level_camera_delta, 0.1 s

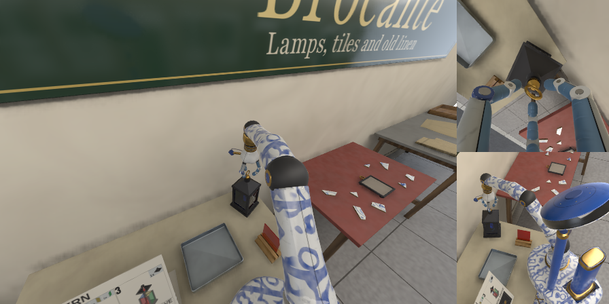R 102 550 584, 0 100 0, 67 0 74, 44, tips 0 -30 147, 26 15 147, -26 15 147. Base. Camera 826, 0 58 81, 100 0 0

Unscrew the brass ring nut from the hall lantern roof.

R500517500500500500499i499500500m501500500
